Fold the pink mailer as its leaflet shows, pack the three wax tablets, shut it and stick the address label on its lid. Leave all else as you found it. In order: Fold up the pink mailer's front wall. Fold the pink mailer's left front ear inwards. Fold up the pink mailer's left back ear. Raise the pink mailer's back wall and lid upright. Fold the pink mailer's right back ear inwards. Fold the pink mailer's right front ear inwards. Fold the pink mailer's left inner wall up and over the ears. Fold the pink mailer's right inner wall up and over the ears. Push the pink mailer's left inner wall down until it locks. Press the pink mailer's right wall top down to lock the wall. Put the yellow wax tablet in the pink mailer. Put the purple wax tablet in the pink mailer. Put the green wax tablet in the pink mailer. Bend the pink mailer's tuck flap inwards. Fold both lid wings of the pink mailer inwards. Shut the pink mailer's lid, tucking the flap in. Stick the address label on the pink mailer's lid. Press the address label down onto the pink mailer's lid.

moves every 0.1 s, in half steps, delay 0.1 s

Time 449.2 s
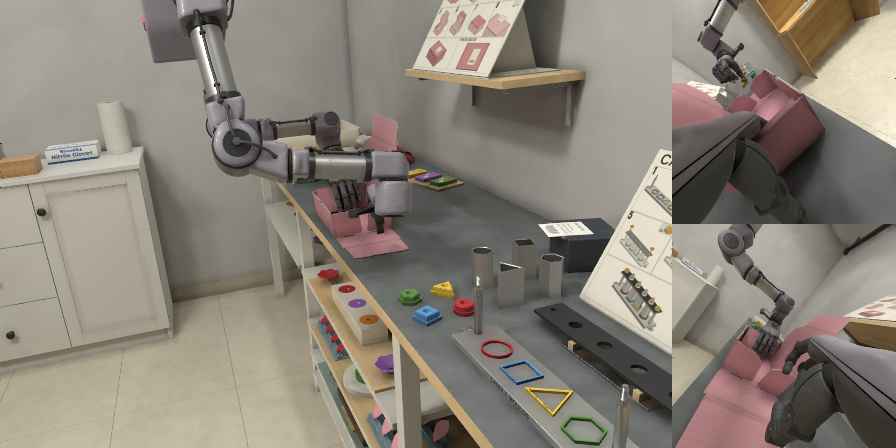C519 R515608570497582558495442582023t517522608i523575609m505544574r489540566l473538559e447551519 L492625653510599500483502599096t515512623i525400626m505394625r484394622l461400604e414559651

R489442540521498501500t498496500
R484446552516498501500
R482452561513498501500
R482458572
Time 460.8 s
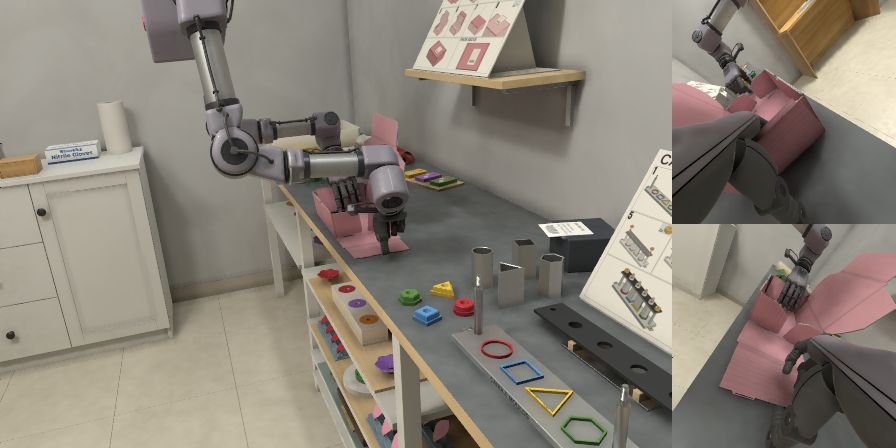C519 R517625562501599513502487599027t516517608i524575609m505543574r489540566l473538559e444556529 L492625653510599500483502599096t515512623i525400626m505394625r484394622l461400604e413559651

R499518507
R499520507
R499516504
R499508504
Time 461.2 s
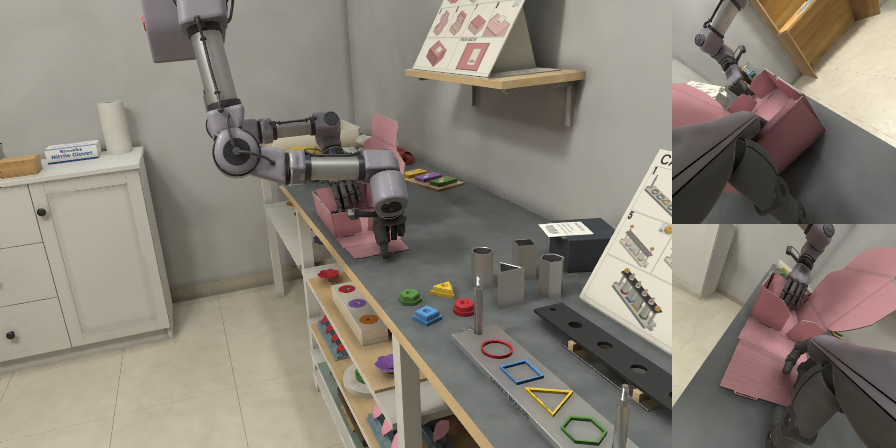C519 R517628563501599513502487599027t516517608i524575609m505543574r489540566l473538559e444556531 L492625652510599500483502599096t515512623i525400626m505394625r484394622l461400604e414559651

R497504508
R496504513
R494504514
R494504511
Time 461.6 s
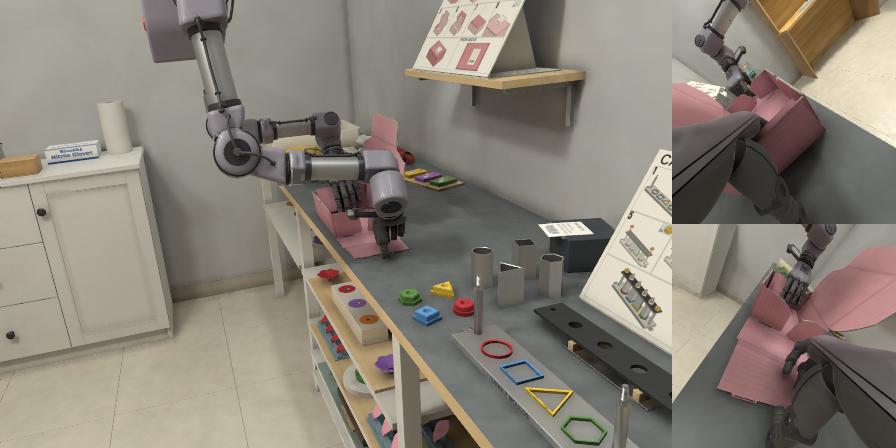C519 R517629564501599512502488599027t515517608i524575609m505543574r489540566l473538559e444556532 L492625652510599500483502599096t515512623i525401626m505394625r484394622l461400604e413559651

R494502508
R496502507501500501500t500501501
R494500506
R494496506507500501500
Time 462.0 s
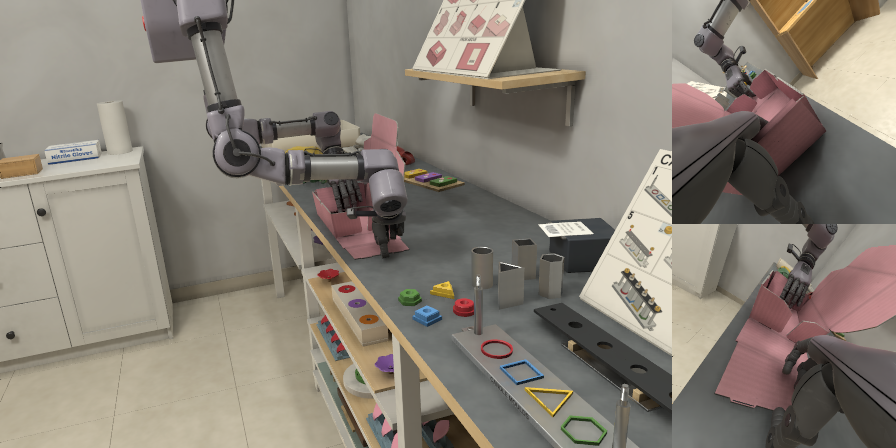C519 R517628565500599512502488599028t515516609i524575609m505543574r489540566l473538559e444557533 L492625652510599500483502599096t515512623i525401626m505394625r484393622l461400604e414559651

R494492503514498500500t501503500
R494484500525496500500t502504499
R496478499534496500500
R496470499540494500500t503505499
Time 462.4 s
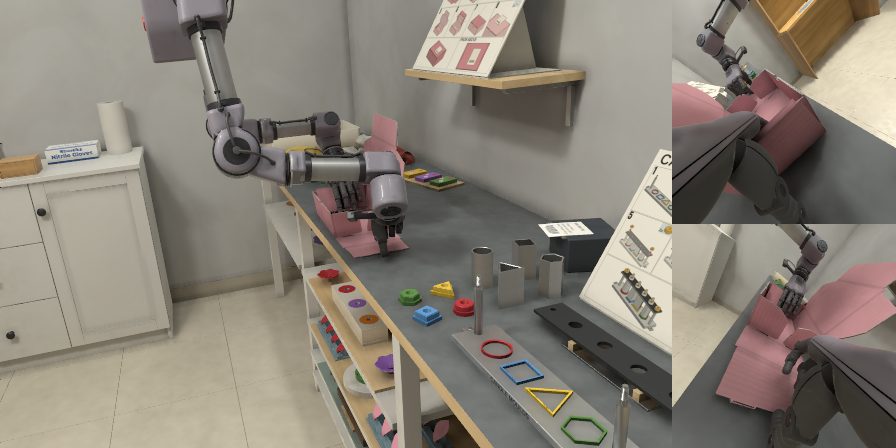C519 R516626565500597524500476597029t514515609i524575609m505543574r489540566l473538559e445556529 L492625652510599500483502599096t515512623i525401626m505394625r484394622l461400604e414559651

R497466500544494501500t503505499
R496466501547494501500t503506498
R496468504545494503500
R494466508541494501500t503506499
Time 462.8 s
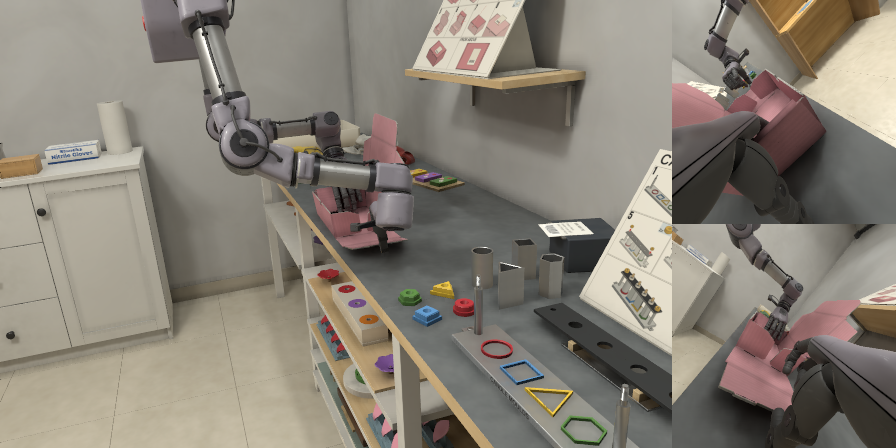C519 R516619565498586552496448586028t515516608i524575609m505543574r489540566l473538559e450552522 L492625652510599500483502599096t515512623i525402626m505394625r484394622l461400604e413559651

R493466513535494501500
R492464520528496503500
R492466523520498503500
R492478520513500501500
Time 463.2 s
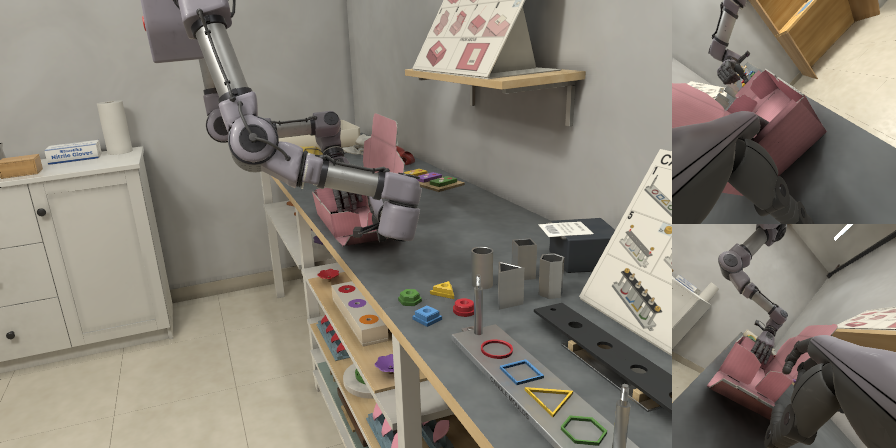C519 R515610568495572569494431572025t517519608i524575609m505543574r489540566l473538559e455550521 L492625652510599500483502599096t515512623i525402626m505394625r484394622l461400604e413559651

Rt499499501
R500498500t498497501
hold
Rt499498500
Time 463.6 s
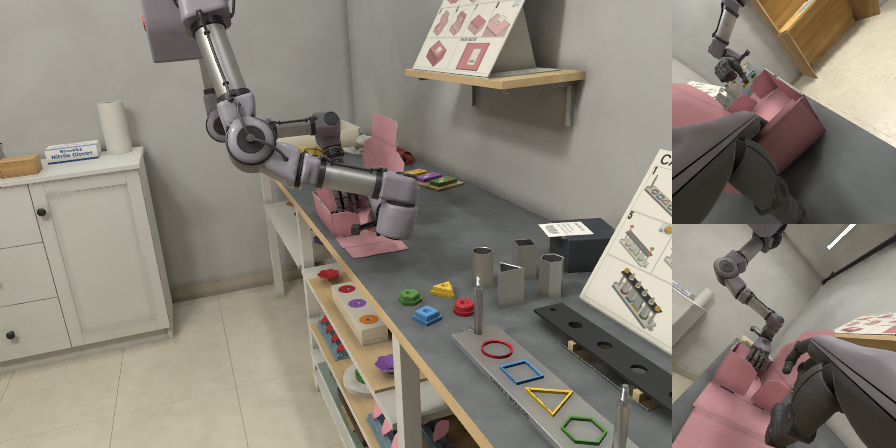C519 R514608570495569572495428569025t516519609i524575609m505543574r489540566l473538559e454550520 L492625653510599500483502599096t515512623i525401626m505394625r484394622l461400604e414559651

hold
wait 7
R501514490475504500500
R504528482448508499500
R506538477439510499500
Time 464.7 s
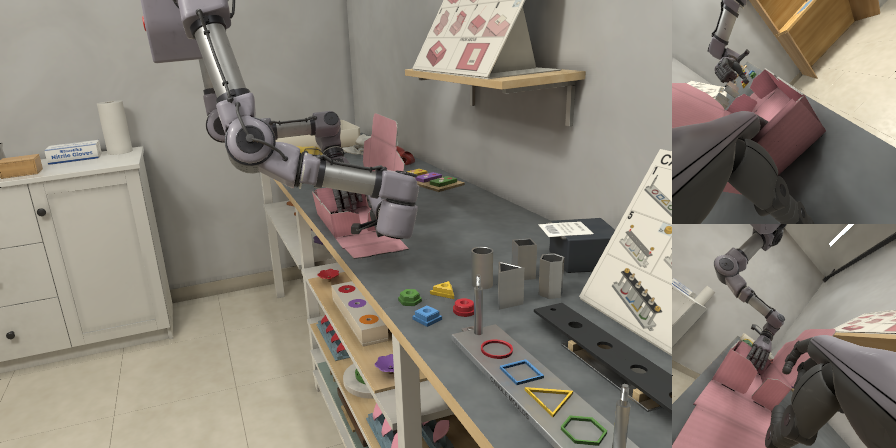C519 R515611568496578563496437578026t516518608i524575609m505543574r489540566l473538559e450551519 L492625653510599500483502599096t515512623i525401626m505394625r484394622l461400604e414559651

R507544482439510499500
R507556484438510500500
R507558490442508499500
R503538494462506499500
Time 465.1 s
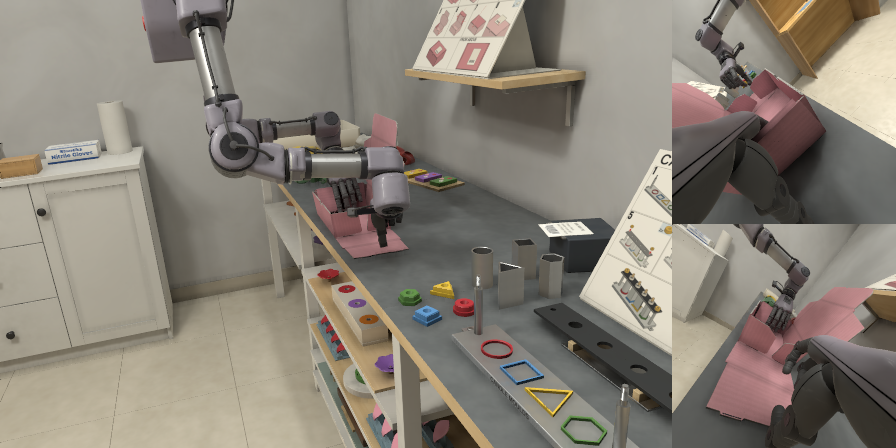C519 R516620563499596529501471596026t516518608i524575609m505543574r489540566l473538559e444553523 L492625653510599500483502599096t515512623i525401626m505394625r484394622l461400604e414559651

R501514499
hold
hold
hold
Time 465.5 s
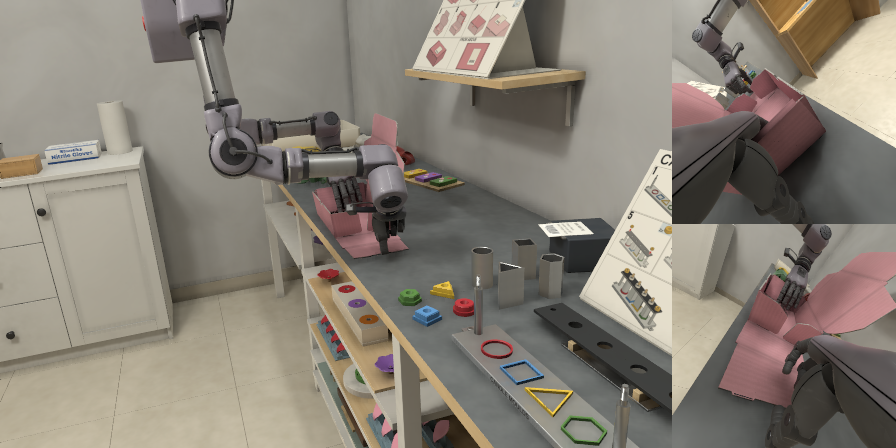C519 R517625562501599512503488599026t516518608i524575609m505543574r489540566l473538559e443556529 L492625653510599500483502599096t515512623i525401626m505394625r484393622l461400604e414559651

hold
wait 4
R499510501
R497518503
R499518504
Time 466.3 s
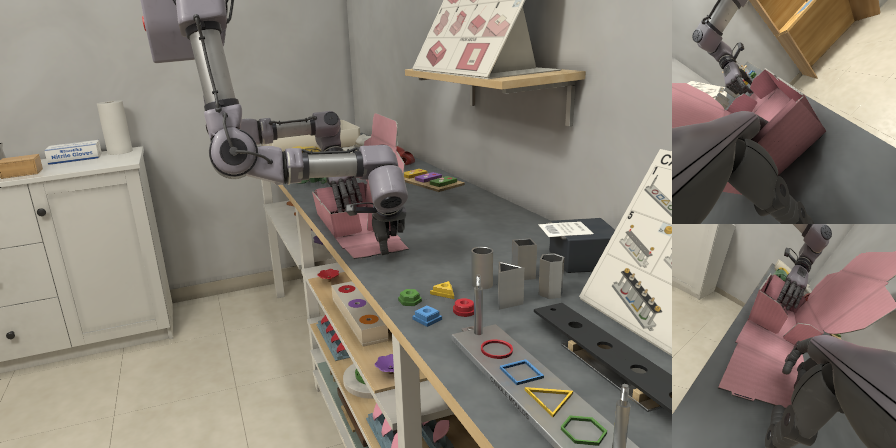C519 R517626562501599512503488599026t516518608i524575609m505543574r489540566l473538559e443556529 L492625653510599500483502599096t515512623i525401626m505394625r484393622l461400604e413559651

R497514503
R497508506
R497504508
R496504513
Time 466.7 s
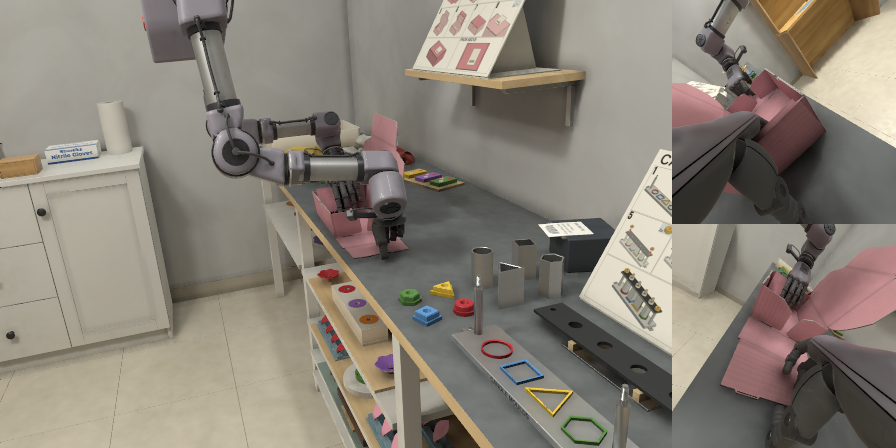C519 R517629563501599512503488599026t516518608i524575609m505543574r489540566l473538559e444556531 L492625652510599500483502599096t515512623i525401626m505394625r484394622l461400604e413559651

R494504514
hold
Rt500500501
hold
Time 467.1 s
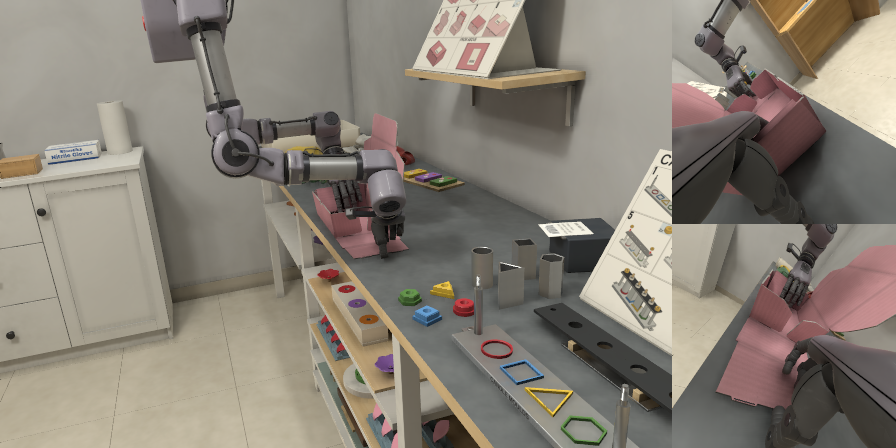C519 R517629565501599512503488599027t515517608i524575609m505543574r489540566l473538559e443557533 L492625652510599500483502599096t515512623i525402626m505394625r484393622l461400604e413559651

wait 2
R496504504
R496502507
hold
R496500507t500502500
R496498507504500501500t500503500
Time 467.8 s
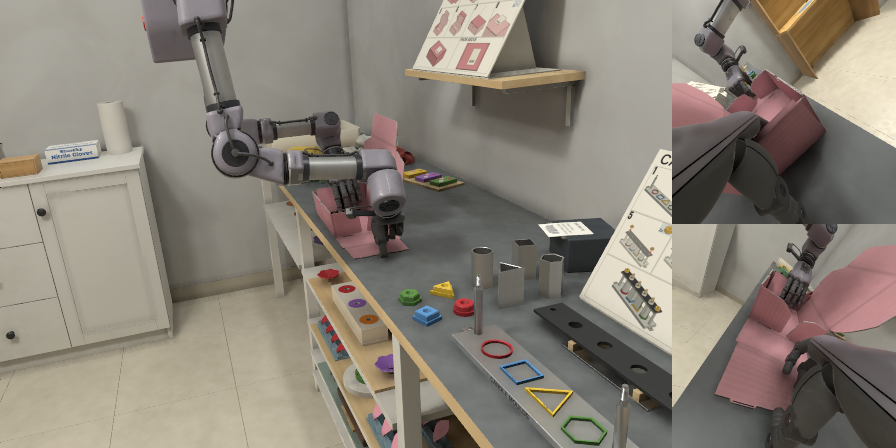C519 R517628565501599512503488599029t515516609i524575609m505543574r489540566l473538559e443557533 L492625652510599500483502599096t515512623i525402626m505394625r484394622l461400604e414559651

R494492506507500501500
R496484504514498500500t501504499
R497476503521496499500t502505499
R497470503530496499500
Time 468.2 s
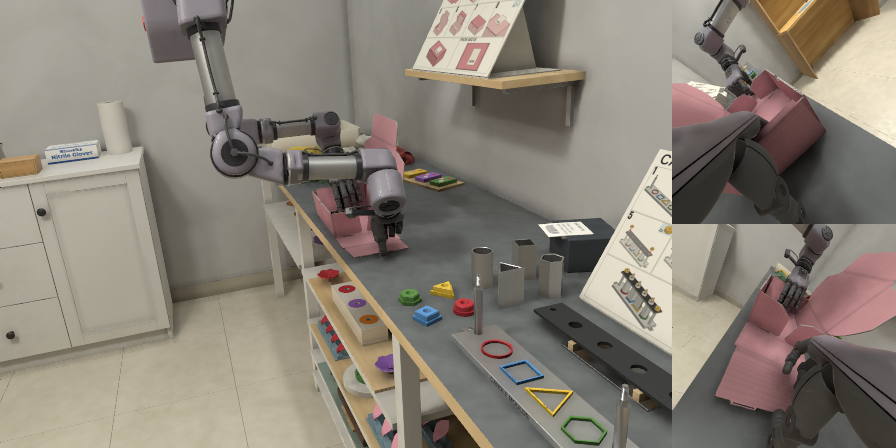C519 R516626565501599516502484599029t514515609i524575609m505543574r489540566l473538559e443556531 L492625652510599500483502599096t515512623i525402626m505394625r484394622l461400604e414559651

R494462503535496501500t502506499
R493460504535494501500
R494464506531494500500t502506499
R496478504520498500500
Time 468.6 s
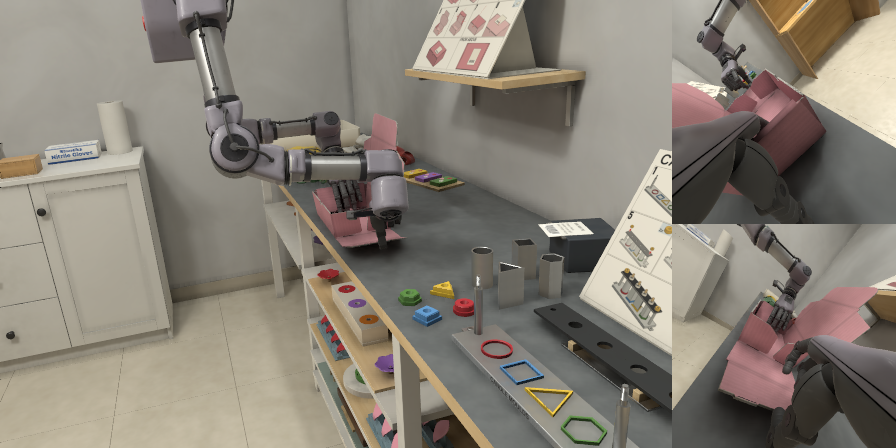C519 R516619566500593537499463593028t515516609i524575609m505543574r489540566l473538559e445553523 L492625652510599500483502599096t515512623i525402626m505394625r484394622l461400604e413559651

Rt502505499
R499502504501500501500 Li499507501
R499502504 Li499508502
Li499507501
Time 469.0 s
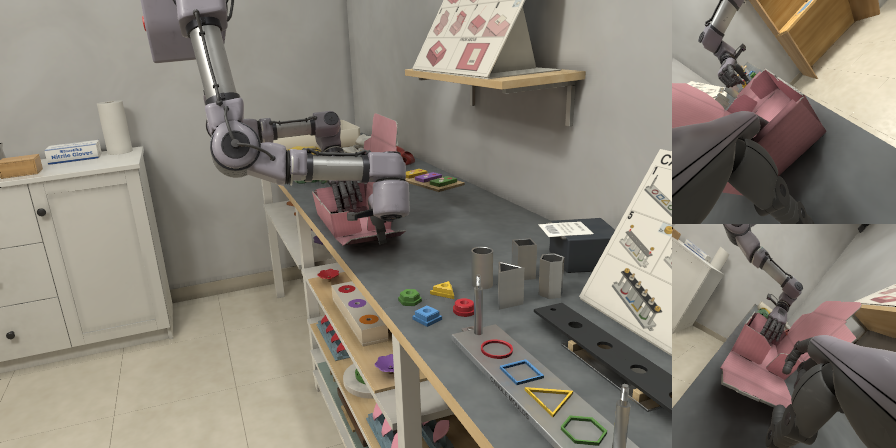C519 R516616567499589545498455589026t515519608i524575609m505543574r489540566l473538559e446552520 L492625652510599500483502599096t515512623i525402626m505394625r484394622l461400604e413559651

hold
Rt501502500
Li499509502
Rt501502501 Li499510502
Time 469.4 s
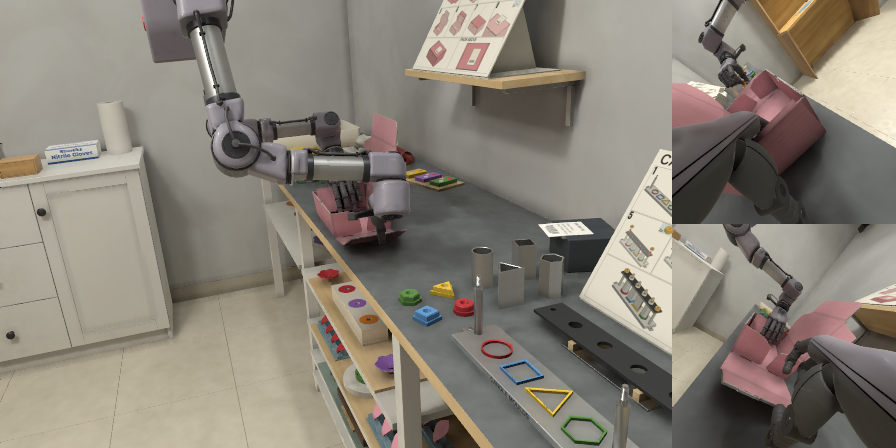C519 R516616567499589545498455589026t516519607i524575609m505543574r489540566l473538559e446552520 L492625652510599500483502599096t515512623i525401626m505394625r484394622l461400604e413559651

R497502503
Rt501502501 Li499508501
hold
Rt501503500 Li499508502
Li499510502
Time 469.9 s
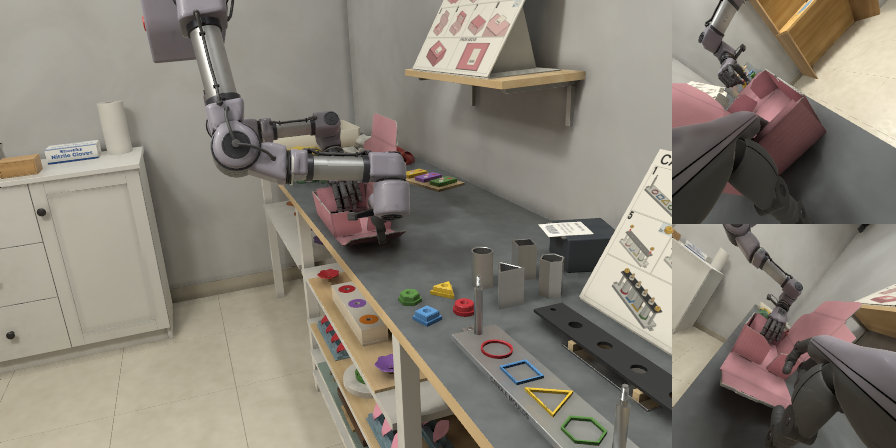C519 R516616567499589545498455589027t516518609i524575609m505543574r489540566l473538559e446552520 L492625652510599500483502599096t515512623i525402626m505394625r484394622l461400604e414559651

R496494504508500500500t501504499 Li499509502
R496484507517498500500 Li499507501
R496478507524496501500 Li499506501
R494476508524496501500t502504499
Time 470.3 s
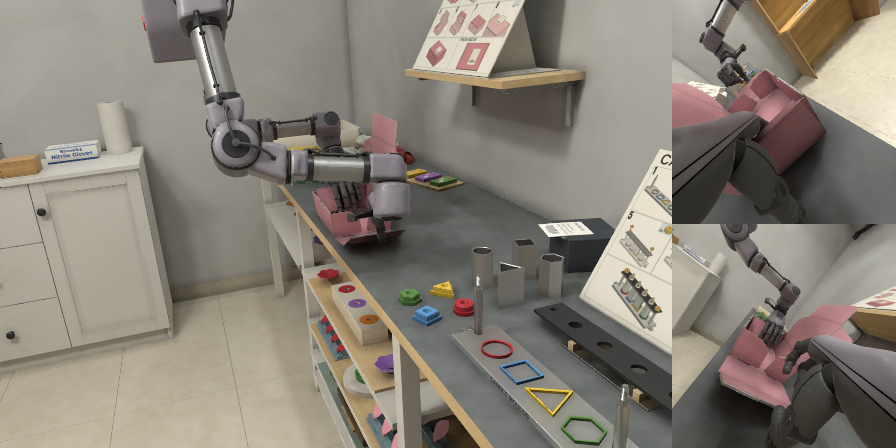C519 R515613568498585552497448585026t515518608i524575609m505543574r489540566l473538559e448551519 L492625652510599500483502599096t515512623i525402626m505394625r484394622l461399604e414559651

R496484507517498500500t502504500
hold
hold
hold
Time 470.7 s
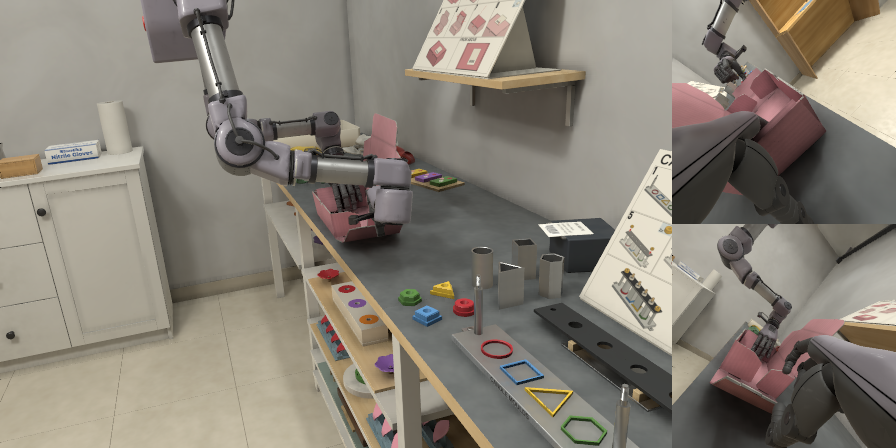C519 R515610569498580560496440580024t516520607i524575609m505543574r489540566l473538559e449551518 L492625652510599500483502599096t515512623i525401626m505394625r484394622l461399604e413559651

hold
hold
hold
Rt500502500
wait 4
R496492507510498501500
R494482511520496503500
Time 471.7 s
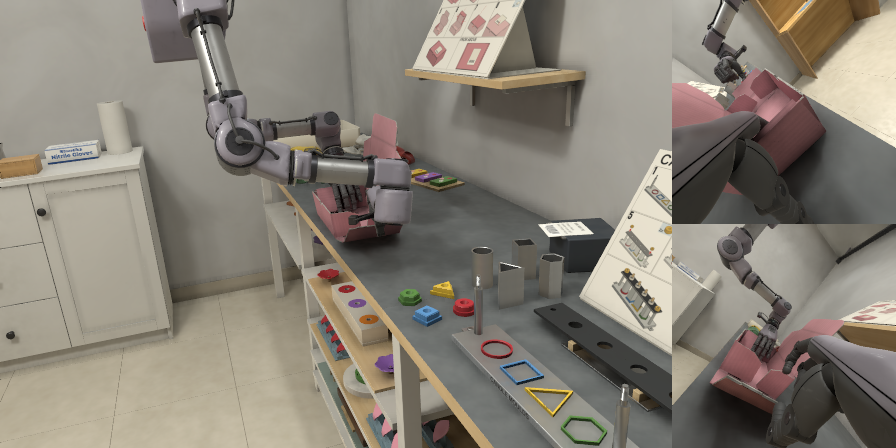C519 R515610569497580561496439579023t516521607i524575609m505543574r489540566l473538559e449551518 L492625652510599500483502599096t515512623i525401626m505394625r484393622l461399604e414559651

R494476517524496501500
R494476520523498500500
R494484514514500500500
L497512503
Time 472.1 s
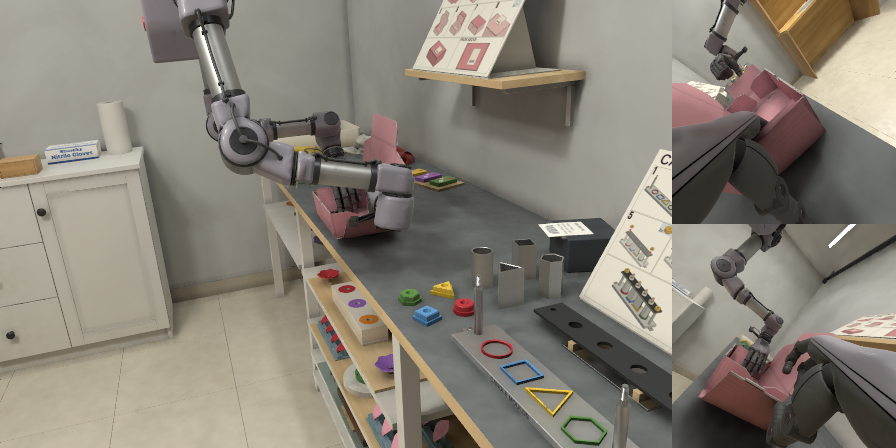C519 R514605572495569572495428569023t516521607i524575609m505543574r489540566l473538559e451551519 L492625653510599500483502599096t515512623i525401626m505394625r484394622l461399604e414559651

R497500500501500501500
R500502500
hold
hold
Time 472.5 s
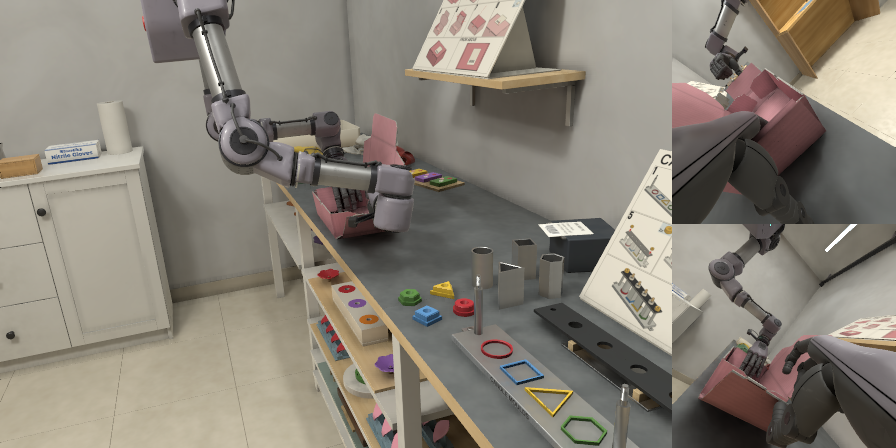C519 R514604573495568573495427568023t516521607i524575609m505543574r489540566l473538559e451551519 L492625653510599500483502599096t515512623i525401626m505394625r484394622l461399604e414559651

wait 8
R494500514497500500500 Li499508502
R492498525
R489494534494500500500
R491488537492500500500 Li499507501
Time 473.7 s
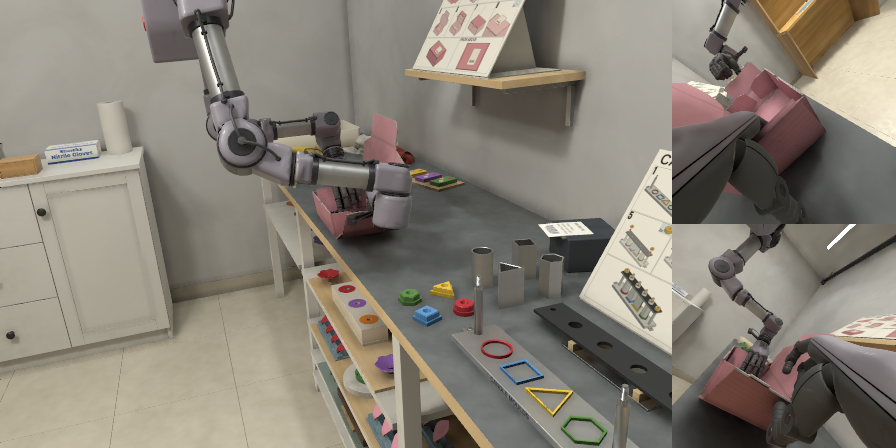C519 R513604575495569572495428569023t516521607i524575609m505543574r489540566l473538559e449551520 L492625653510599500483502599096t515512623i525401626m505394625r484394622l461399604e414559651

R489482542487500499500
R490478544487502499500 Li499506501
R492484528 Li499506501
hold
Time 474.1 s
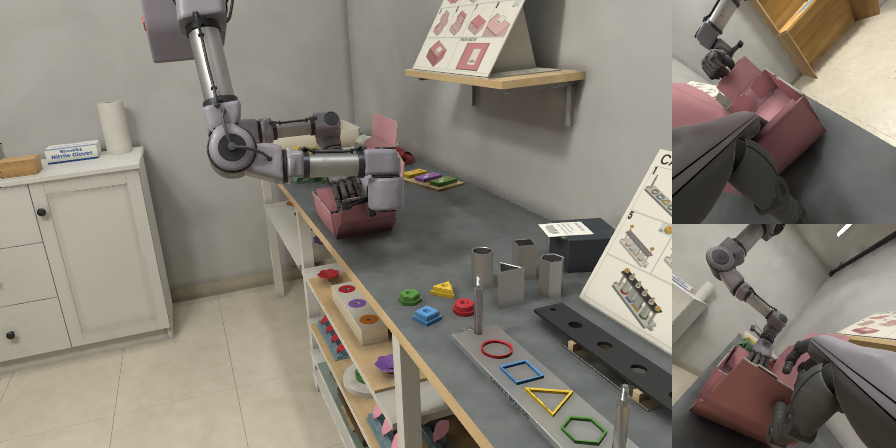C519 R511600584496575566495434575023t516521607i524575609m505544574r489540566l473538559e442554523 L492625653510599500483502599096t515512623i525401626m505394625r484393622l461399604e414559651

R499500501500500500500
Li499508502
Li499508502
R499500501t501501500
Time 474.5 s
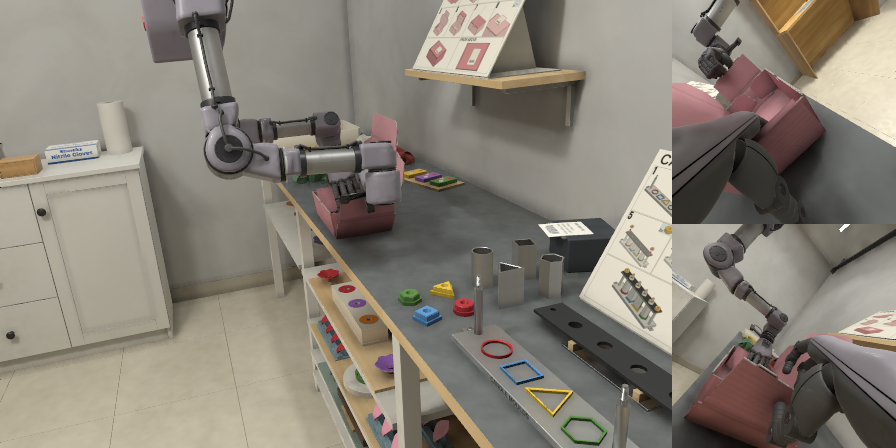C519 R510600585496576565495434575023t516521607i524575609m505544574r489540566l473538559e442554523 L492625653510599500483502599096t515512623i525400626m505394625r484394622l461399604e414559651

R496496516494500500500 Li499507501
R490490533489502500500
R487488552483504500500t500501500
R484488564477504500500 Li499508502
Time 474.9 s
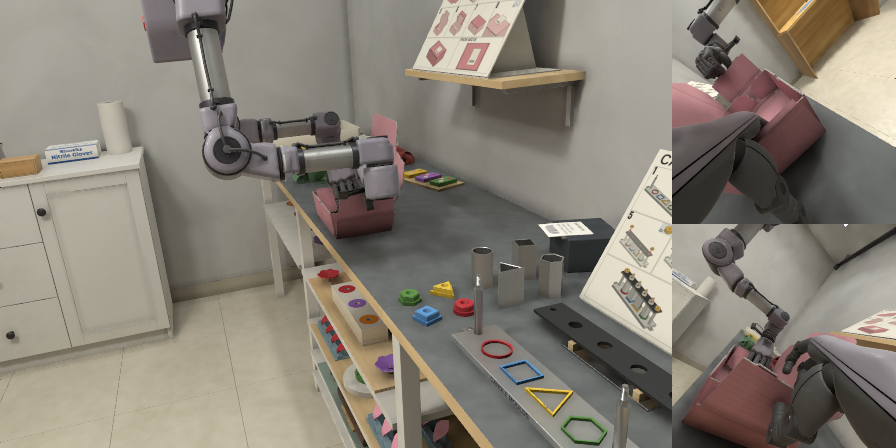C519 R509599589497579561495439579024t516520607i524575609m505544575r489540566l473538559e438556528 L492625653510599500483502599096t515512623i525401626m505394625r484394622l461399604e414559651

R483494568477504500500 Li499509502
R484500566480504500500t501503500m500499499 Li499508502
R486508559483504500500 Li499507501
R489512551483504500500t501504500m500498498
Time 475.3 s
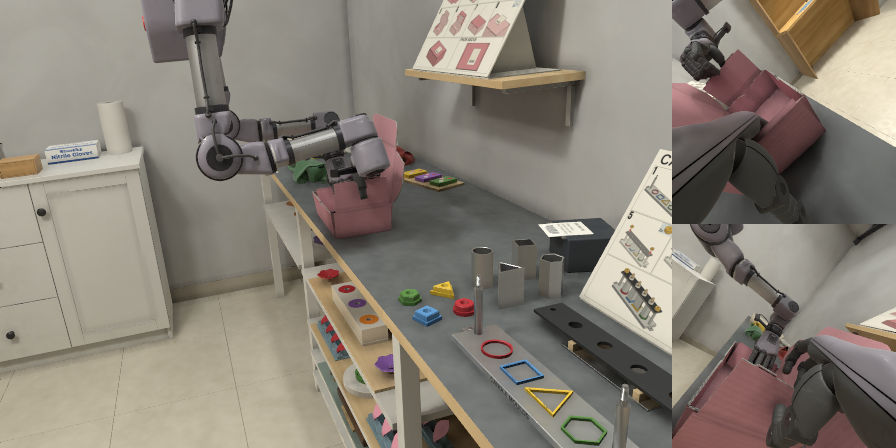C519 R507597600499587549497451587026t516519607i524575609m505545575r489540566l473538559e433559541 L492625653510599500483502599096t515512623i525401626m505394625r484394622l461399604e414559651

R490512535487502501500
R496506521493502501500t501504500m500499500
R499502507t501504500m500500501
Rm500501501 Li499508502
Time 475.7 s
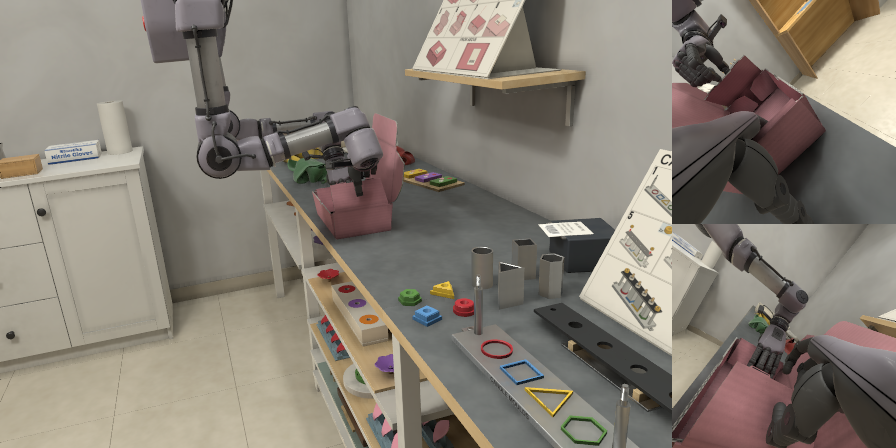C519 R505599607499591541498459591023t516521607i524575609m505543573r489540566l473538559e430560555 L492625653510599500483502599096t515512623i525400626m505394625r484394622l461399604e414559651

Li499508502
R499500496
R504492470508498500500t500501500
R511484441520496500500
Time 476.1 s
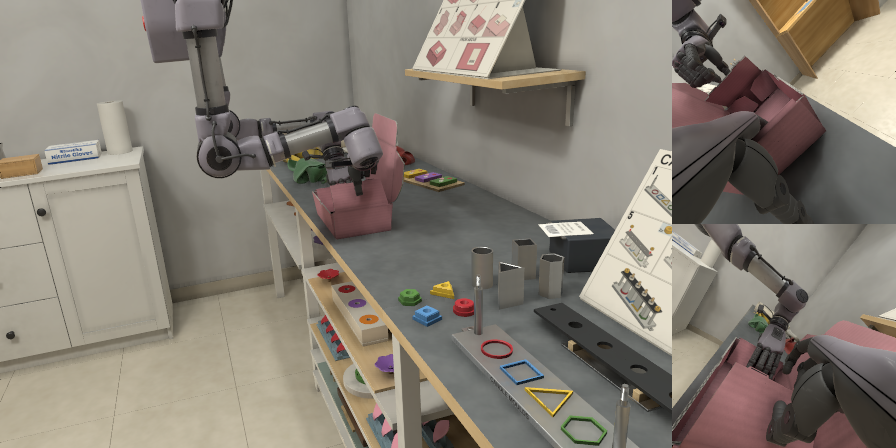C519 R505599607499591541499459591022t516523607i524575609m505544574r489540566l473538559e430560555 L492625653510599500483502599096t515512623i525401626m505394625r484394622l461399604e414559651

R517484412528496500500
R521486397531496500500
R527484385527494501500
R531484384520492500500t499497501 Li499507501
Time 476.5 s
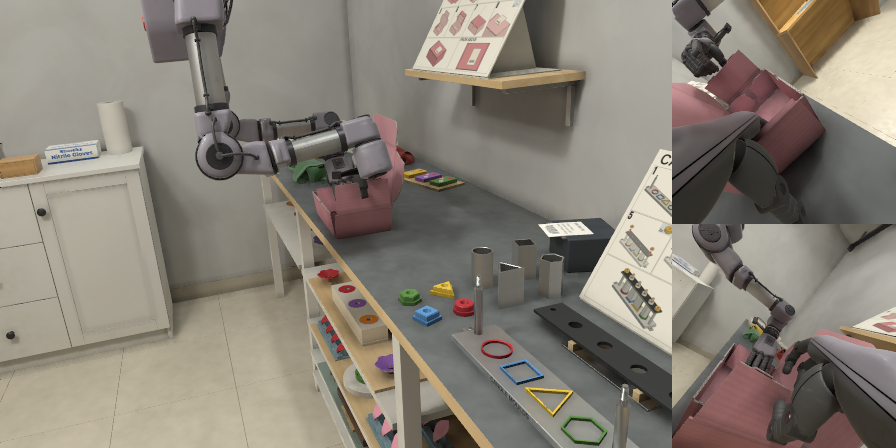C519 R509595592498583556496444583021t516523607i524575609m505544574r489540566l473538559e436556529 L492625653510599500483502599096t515512623i525401626m505394625r484394622l461399604e414559651

R535496383508488497500t499495501
R537512387499486496500t499495501
R538524388493484496500 Li499508502
R535534394490484496500t500498500 Li499507502
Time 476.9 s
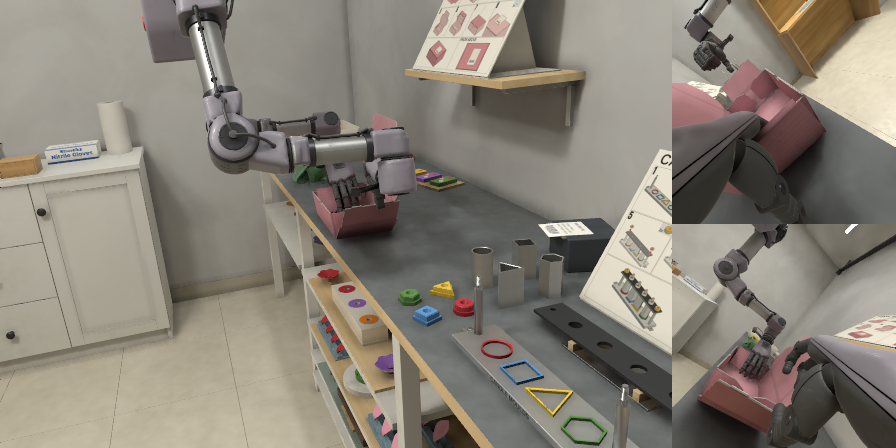C519 R517595565494579561488438578026t516519608i524575609m505544574r489540566l473538559e453546510 L492625653510599500483502599096t515512623i525400626m505394625r484394622l461399604e413559651

R528558407486486497500 Li499508502
R521576428484490499500
R509558460489494500500 Li499507501
Li499506501
